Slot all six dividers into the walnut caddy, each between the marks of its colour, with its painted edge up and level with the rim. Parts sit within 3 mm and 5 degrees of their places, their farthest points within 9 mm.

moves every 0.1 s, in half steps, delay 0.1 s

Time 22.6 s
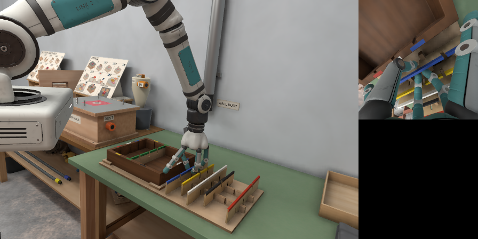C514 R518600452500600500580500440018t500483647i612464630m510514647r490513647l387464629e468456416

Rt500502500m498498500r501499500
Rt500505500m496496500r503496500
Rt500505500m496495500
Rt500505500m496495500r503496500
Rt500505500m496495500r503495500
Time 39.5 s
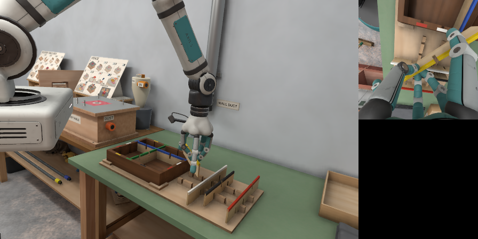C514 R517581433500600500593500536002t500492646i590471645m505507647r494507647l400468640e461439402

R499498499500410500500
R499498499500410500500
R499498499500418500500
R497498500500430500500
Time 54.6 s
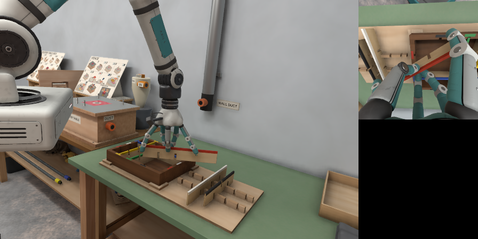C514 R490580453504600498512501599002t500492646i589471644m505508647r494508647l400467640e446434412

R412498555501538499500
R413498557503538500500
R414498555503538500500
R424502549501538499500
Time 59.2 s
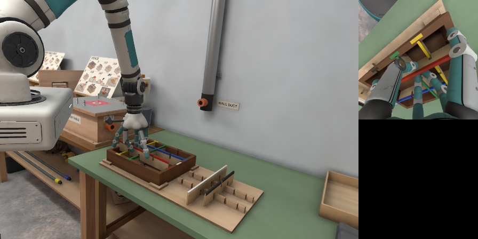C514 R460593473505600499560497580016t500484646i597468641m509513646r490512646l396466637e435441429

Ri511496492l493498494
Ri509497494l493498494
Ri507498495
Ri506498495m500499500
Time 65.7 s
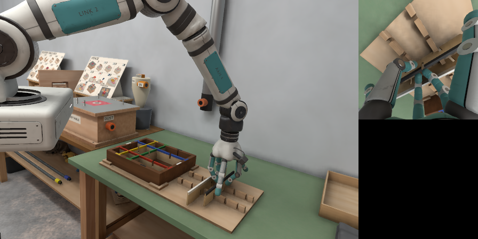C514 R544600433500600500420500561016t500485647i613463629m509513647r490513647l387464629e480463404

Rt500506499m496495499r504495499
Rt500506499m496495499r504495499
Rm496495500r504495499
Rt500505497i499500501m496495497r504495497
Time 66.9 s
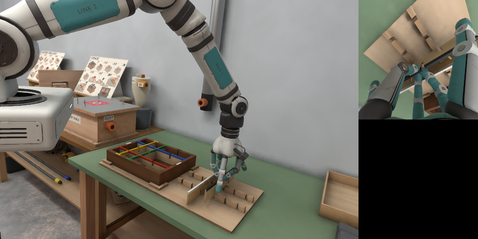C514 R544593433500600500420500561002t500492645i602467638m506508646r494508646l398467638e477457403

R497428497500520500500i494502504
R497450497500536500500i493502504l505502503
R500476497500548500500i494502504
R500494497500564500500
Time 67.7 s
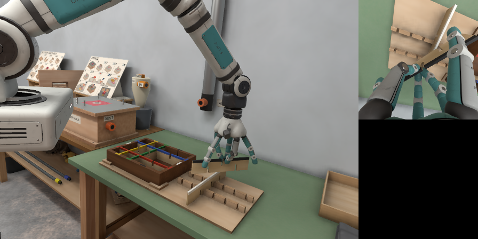C514 R544580433500600500488500599002t500492645i591470644m506508646r494508646l408470644e473451401

R499498499500598500500i498501501l503500501
R499496499500600500500
R499496499500600500500
R500498497500594500500
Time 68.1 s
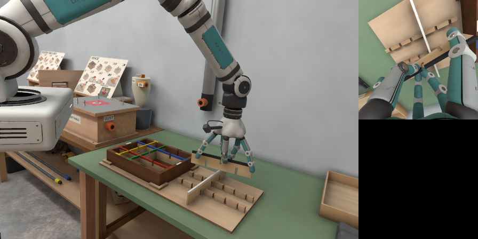C514 R544580433500600500558500581002t500492645i590471645m506508646r494508646l410471645e473451401

R497498497500584500500
R492498500501566499500
R480498508501542499500
R462498518500532500500
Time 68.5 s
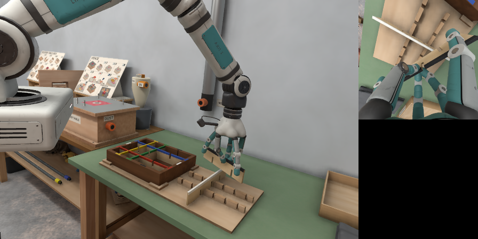C514 R543580434501600500592499539002t500492645i589471645m506508646r494508646l411471645e472450402

R445498526500534500500
R432496536500538500500
R419498543500540500500
R413498546501540499500
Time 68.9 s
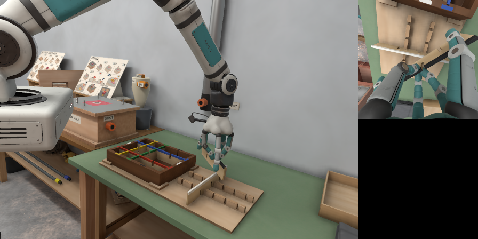C514 R531580441501600500599499514002t500492645i589471645m506508646r494508646l411471645e465446406

R410498546503538500500
R410498546501538501500
R412498547500540500500
R412498547500540500500
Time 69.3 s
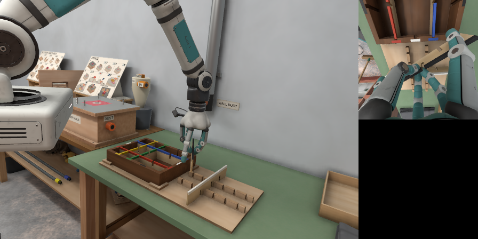C514 R512580451501600500599499485002t500492645i589471645m506508646r494508646l411471645e457441411

R410498546503540500500
R416500543503540500500
R427502537501540501500
R443506528501536501500
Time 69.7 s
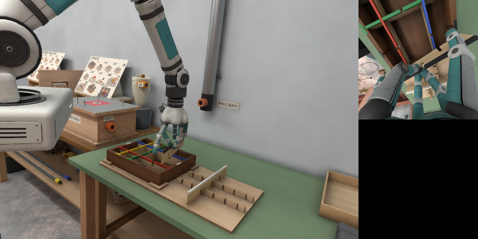C514 R494580461502600500590498456002t500492645i589471645m506508646r494508646l411471645e448438416

R460510519500530500500t500524482m484478481r515479482
R477512511500520500500
R489514503501510501500
R497510497
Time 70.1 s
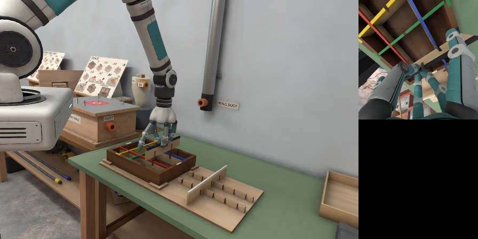C514 R487583466502600500580498440002t500492646i589471645m506507647r494507646l411471645e447439419

hold
hold
hold
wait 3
R499500501494500500500
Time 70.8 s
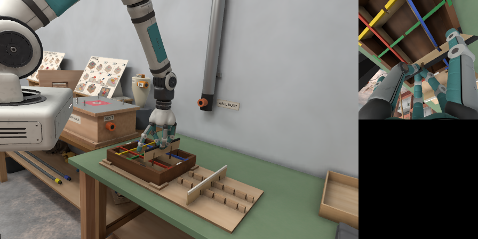C514 R487584465501600500580499440002t500492646i589471645m506507647r494507646l411471645e447439419

R500504503490502501500
R500508503
R499510499
R500506500
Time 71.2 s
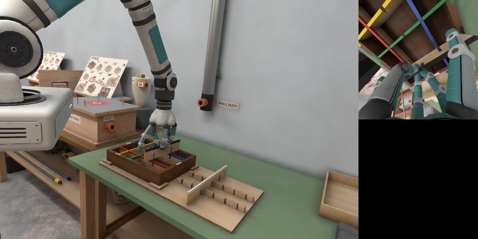C514 R487586466500600495579497439002t500492646i589471645m506507647r494507646l411471645e448442421

R501504499501498499500
R501506496503498497500
R500508494504498496500
R499510496506498497500
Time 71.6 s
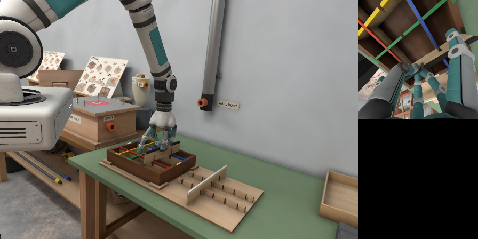C514 R487588466502600497580497440002t500492646i589471645m505507646r494507646l411471645e448442422

R497512497504500499500
R496516496
R496518496
R497516497
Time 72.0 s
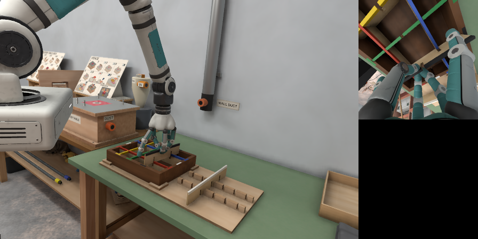C514 R487590466503600499580497440002t500492646i589471645m505507647r494507646l411471645e449443422

R500512497
R500508497
hold
hold
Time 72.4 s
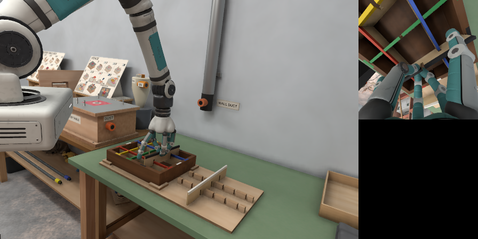C514 R487592466503600499580497440002t500492646i589471645m505507647r494507646l411471645e450444423

hold
Rt500513492m492488491r508489492
Rt500499500m500499500r500499500
Rm500501500r500501500
Rm500501500r500501500
Rt500500499m500501499r500501499
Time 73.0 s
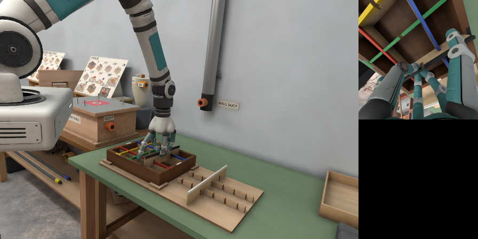C514 R487592466503600499580497440006t500490646i589471645m506509647r493509647l411471645e450444423

R497500497m500501499
Rt500495499i502499499m502503499r498503499l498500499
Rt500493500i512496493m503504500r497504500l488496494
Rt500493501i517494489l487496492
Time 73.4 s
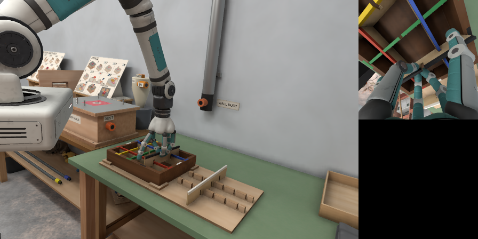C514 R487593466503600499580497440010t500487645i590471645m508511646r492511646l410471645e450444423

Rt500497501i518494488l487496492
Ri512496491l488496491
Ri508497494l490497492
R499496499l492498493
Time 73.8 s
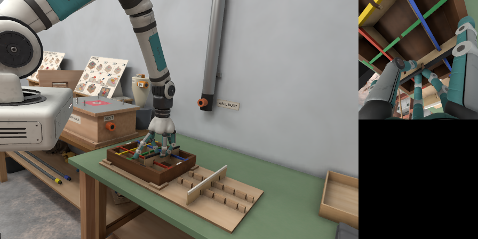C514 R487593466503600499580497440018t500483646i610465632m510514647r490514647l394465635e450444423

R499494499i503499497
R500486497l497499497
R499476496
R497474503
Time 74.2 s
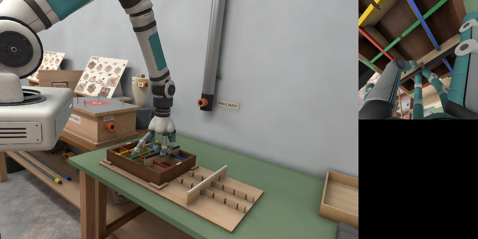C514 R487591466503600499580497440018t500483646i612464630m510514647r490514647l388464629e449443422

R497478514503500503500
R497488520503500506500
R497496517
R497508511
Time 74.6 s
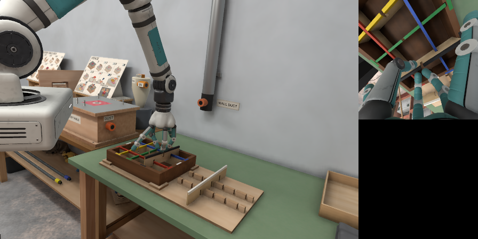C514 R487587469500600500580500440018t500483646i612464629m510514647r490514647l388463629e448442422

R497520503
R499528499
R497534497
R497536497r500503502
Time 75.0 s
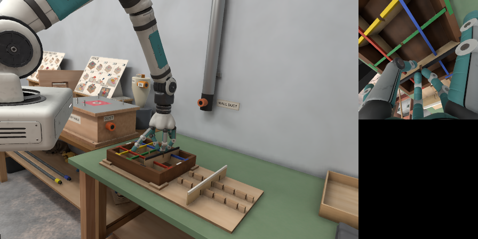C514 R487590470501600500580500440015t500483646i612464629m509512645r490511644l388463629e449445424

R493544496m502503502r499505503
R496532496r499505503
Rm503502502
R496516496m504503503r498506504
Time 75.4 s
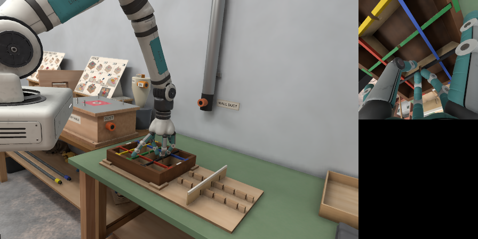C514 R487595470501600500580499440014t500483646i612464629m508512645r491511645l388463629e451448426

Rm504504503r498507504
Rm505504504
R496506496r497508505
R496486496m506505504r497509505
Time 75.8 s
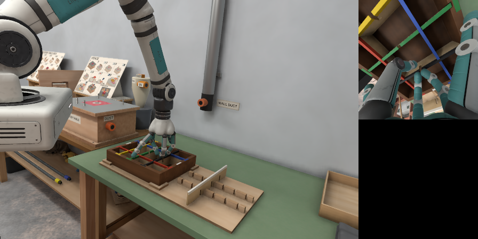C514 R487595470501600500580499440015t500483646i612464629m508513645r492512645l388463629e451448426

R504474490m506504504
R519470485m502501501r498503501
R534476472m498498499r500497498
R553482462r501495498
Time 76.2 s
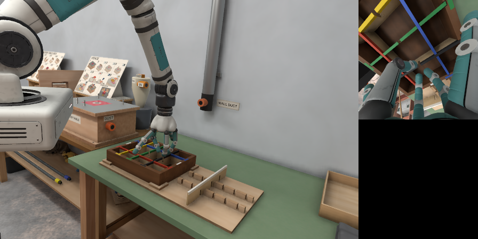C514 R490590467500600500580500440023t500483646i612464629m513516648r489518649l388463629e451444422

R568490453m497498498r501496498
R578496446
R584498440
R587498440
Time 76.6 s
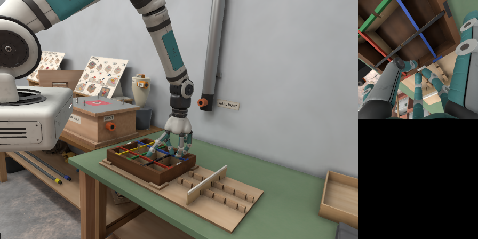C514 R507589456500600500580500440019t500483646i612464629m510514647r490514647l388463629e459446416

R587498440
R587498440
R581500443
R571504450
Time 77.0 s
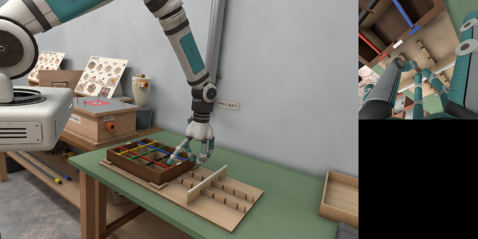C514 R525589444500600500580501440019t500483646i612464629m510514646r490514647l388463629e468450409

R554510461
R537514472
R520514483
R509514492
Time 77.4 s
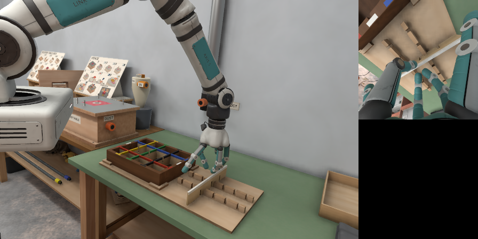C514 R534592438500600500580500440019t500483646i612464629m510514646r490514647l388463629e473454406

R501510499
R499504499
hold
hold
R497514497
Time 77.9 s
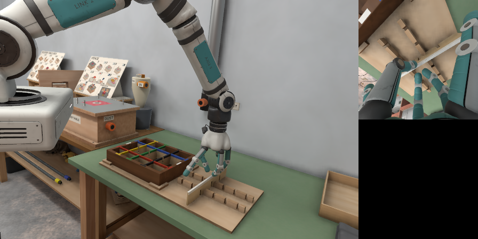C514 R535594438500600500580500440019t500483646i612464629m510514646r490514647l388463629e474455406

R497528497
R499528499
R500518500
R499510499
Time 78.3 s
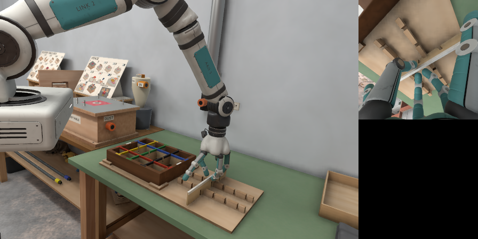C514 R535599438500600500580500440019t500483646i612464629m510514646r490514647l388463629e475459407

hold
hold
Rt500501500m499499500r501498500
Rt500505500m497496500r503496500
Rr503496500
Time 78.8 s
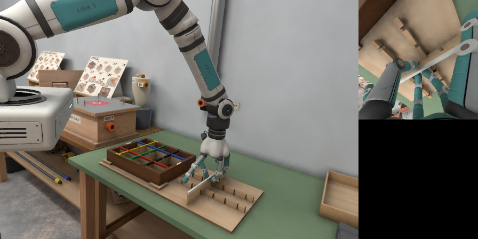C514 R535600438500600500580500440016t500484646i612464629m509513647r491513647l388463629e476459407

Rt500505500m497496500r503496500
Rt500505500m497496500r503495500
Rt500505500m497496500r503495500
Rt500505500m496495500r504495500
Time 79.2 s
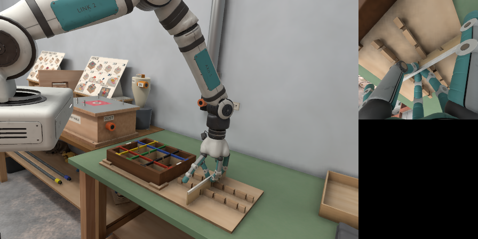C514 R535600438500600500580500440006t500490647i612464629m507509648r493509648l388463629e476459407

Rt500505497m496495497r504495496l500500501
Rt500515489i496501504m491488490r510487489l502501502
Rt500525480i494502505m486481482r515480481l505502504
R499494499t500527479i494502505m485480481r516479481l506502505
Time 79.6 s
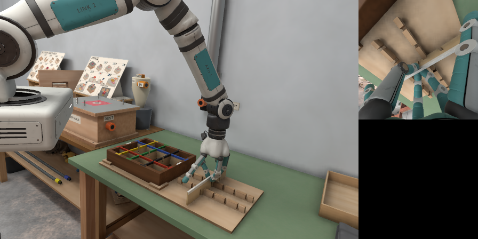C514 R535600438500600500580500440002t500491646i610464632m506507647r494507647l390464631e476459407

R499480499i494502505l506502505
R497462497i494502505l506502505
R497440497i494502505l506502505
R497424497i494502504l506502504
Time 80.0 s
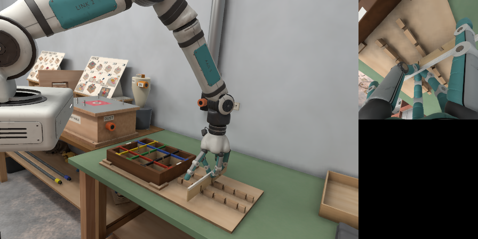C514 R534593438500600500580500440002t500492646i603467638m506507646r494507647l396467637e473454406

R491430503500492500500i495501503l506502504
R481446510500482500500i497501502l507502504
R470466518500472500500i496501503l507502504
R462478524500464500500i496502503l507502504
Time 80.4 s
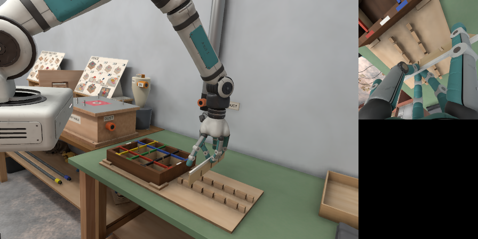C514 R531581440501600500586500450002t500492646i598468641m506507646r494507647l404469641e467446405

R453488529500462500500i498501501l506502503
R447494535500462500500i502499498l505502503
R443498536500462500500i502499499m485481483
R443500536500462500500i499500501
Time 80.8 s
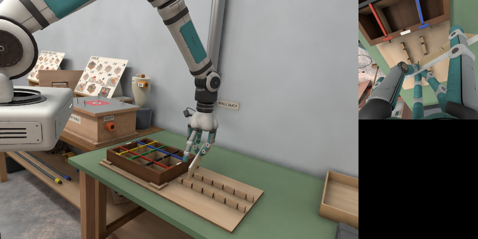C514 R520580448501600500597499476002t500492646i597468641m506507646r494507647l410471645e461443408

R444498535500464500500
R444498535500464500500i501500499
R444498535500462500500
R444496535500462500500
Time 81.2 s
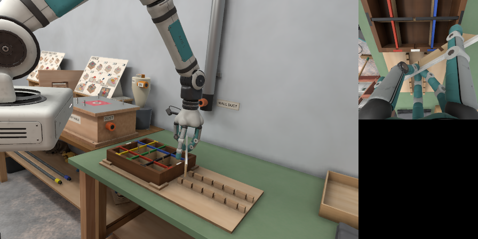C514 R509580456501600500600499504002t500492646i595469643m505507646r494507647l411471645e456441412

R443496536500462500500
R443498536500462500500
R444498535500464500500
R444498535500464500500
